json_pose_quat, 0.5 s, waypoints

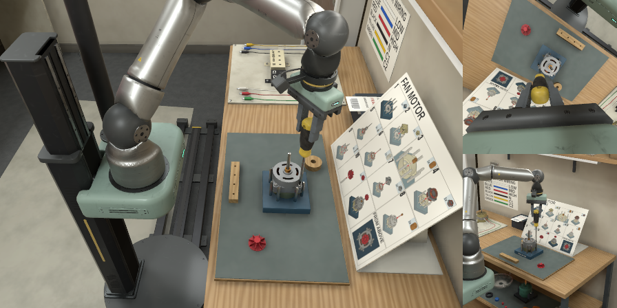R 467 -80 261, -2 -1 -100, -57 82 0, 31. Base. Camera 342 -717 802, -5 72 -69, 100 5 -2
{"arm": {"position": [0.467, -0.080, 0.261], "rotation": [0.013, 0.297, -0.955, 0.002], "gripper": 0.031}, "base": [0.000, 0.000, 0.000]}

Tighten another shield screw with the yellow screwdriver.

{"arm": {"position": [0.470, -0.082, 0.262], "rotation": [0.011, 0.750, -0.661, 0.009], "gripper": 0.022}, "base": [0.000, 0.001, 0.000]}
